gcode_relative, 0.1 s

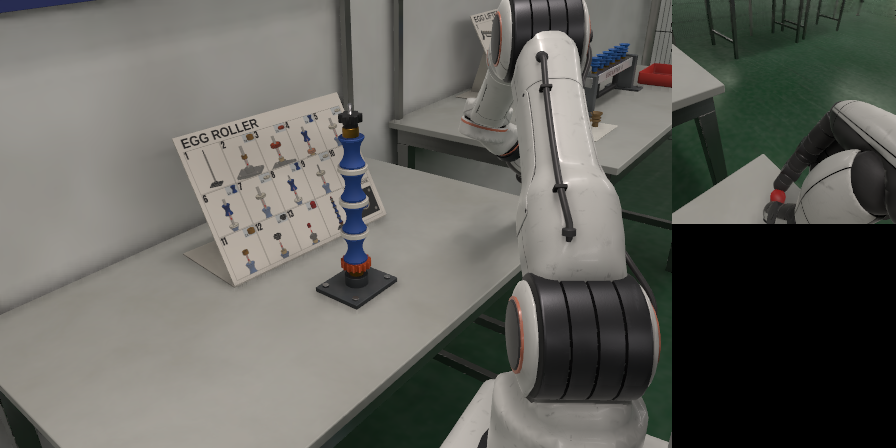R 308 -728 57, 19 -45 -87, -93 -38 0, 2, tips 21 49 176, 22 84 178, 9 62 96, -14 57 85, -30 57 77. Base. Camera -34 513 617, 52 -73 -44, -82 -57 -5

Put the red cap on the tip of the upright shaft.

G91 G1 X6.5 Y18.5 Z12.1 A-0.1 B-0.1 C1.3 S0.0
M100 (thumb) 0.0 1.0 -1.0
M100 (index) 0.0 -2.0 -1.0
M100 (middle) 0.0 0.1 -0.9
M100 (ring) -0.9 0.3 -1.1
